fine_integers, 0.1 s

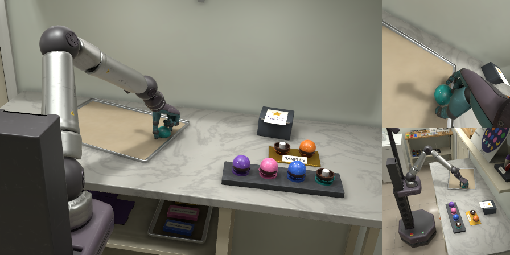R 645 -128 20, 0 0 -100, 89 -46 0, 43, tips 15 7 124, 15 86 126, 6 44 74, -10 40 66, -21 39 60. Base. Camera -783 -416 763, 89 12 -45, 15 -99 4
64474,-12829,2017,26838,16297,17,4299,1520,693,12450,1506,8625,12552,608,4360,7384,-991,4001,6610,-2104,3900,5965,0,0,0

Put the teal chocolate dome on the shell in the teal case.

64489,-12814,2051,26835,16298,17,3757,1520,1093,12450,1506,8224,12552,610,4361,7395,-996,4005,6594,-2156,3899,5971,2,-3,3
